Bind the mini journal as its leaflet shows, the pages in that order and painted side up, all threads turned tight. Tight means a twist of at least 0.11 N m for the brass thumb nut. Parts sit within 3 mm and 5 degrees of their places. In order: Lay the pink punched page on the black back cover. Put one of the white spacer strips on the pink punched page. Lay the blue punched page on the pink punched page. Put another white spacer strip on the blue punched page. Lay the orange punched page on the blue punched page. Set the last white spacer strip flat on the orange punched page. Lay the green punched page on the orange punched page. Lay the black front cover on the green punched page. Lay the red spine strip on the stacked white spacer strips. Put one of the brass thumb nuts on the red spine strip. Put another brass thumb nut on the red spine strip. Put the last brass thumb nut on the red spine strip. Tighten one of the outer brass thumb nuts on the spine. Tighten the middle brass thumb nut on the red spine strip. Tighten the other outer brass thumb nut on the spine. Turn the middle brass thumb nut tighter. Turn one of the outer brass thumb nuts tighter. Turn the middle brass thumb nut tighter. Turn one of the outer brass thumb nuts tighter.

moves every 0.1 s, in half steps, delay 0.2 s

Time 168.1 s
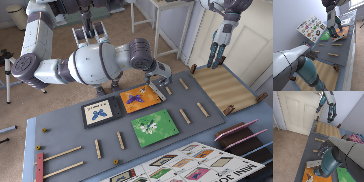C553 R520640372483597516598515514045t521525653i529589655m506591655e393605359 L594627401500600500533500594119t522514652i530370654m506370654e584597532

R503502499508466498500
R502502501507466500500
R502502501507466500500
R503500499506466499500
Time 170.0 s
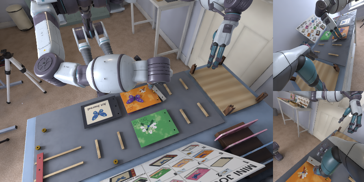C553 R520644372476596515573508567040t522528653i529588654m506588655e409609364 L594627401500600500533500594119t522514652i530370654m506370654e584597532

R495522504t501511498i500493499m500496499
R496518502499500502500t500502500i500499500m500499500
R497510501t500497500i500502500m500501500
Rt499493501
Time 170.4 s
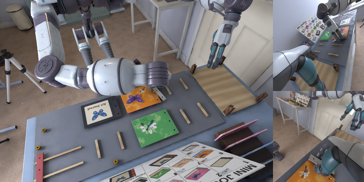C553 R519649373475596515574509567028t522535652i529583654m506585654e408613364 L594627401500600500533500594119t522514652i530370654m506370654e584597532

Ri500502501
hold
Rt500501500m500499500
Rt500505500i500496500m500496500
Ri500494499
Ri500494499m500495500
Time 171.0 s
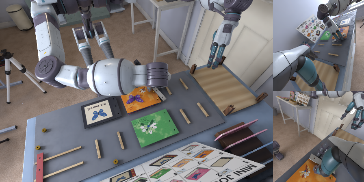C553 R519650373474596515574510567037t521529653i529587655m506587654e408613364 L594627401500600500533500594119t522514652i530370654m506370654e584597532

Rt500503500i500495500m500495500
Rt500503500
Rt500503500i500497500m500495500
Rt500503500i500495500m500495500
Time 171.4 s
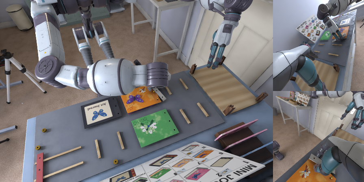C553 R519650373474596515574510567026t522534653i529580654m506581654e408613364 L594627401500600500533500594119t522514652i530370654m506370654e584597532

Rt500503500
Rt500504500i500496500m500495500
Rt500504500i500495500m500495500
Rt500504500i500495500m500495500
